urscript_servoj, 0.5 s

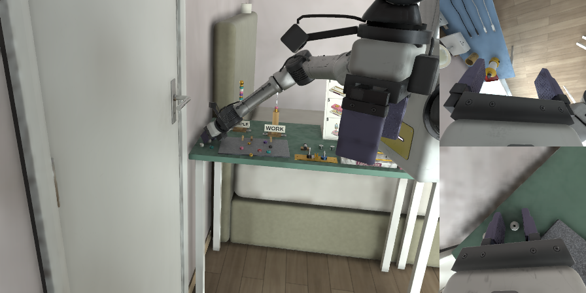R joints 56 79 -95 75 25 -34 -81, 456 -749 23, 47 -57 -67, -77 -64 0, 34. L joints 10 116 11 118 -59 93 -10, 342 432 451, 6 0 -100, -63 -77 -4, 94. Torso joints 542. Camera 544 833 598, -8 -93 -36, -100 8 2
servoj([0.9774, 1.3816, -1.6579, 1.3103, 0.4381, -0.5924, -1.4115]) # right
rq_move(163) # right
servoj([0.1812, 2.0274, 0.1906, 2.0563, -1.0227, 1.6253, -0.1683]) # left
rq_move(0) # left
set_torso([0.542])

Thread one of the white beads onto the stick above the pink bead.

servoj([0.9762, 1.3829, -1.6577, 1.3104, 0.4372, -0.5908, -1.4104]) # right
rq_move(250) # right
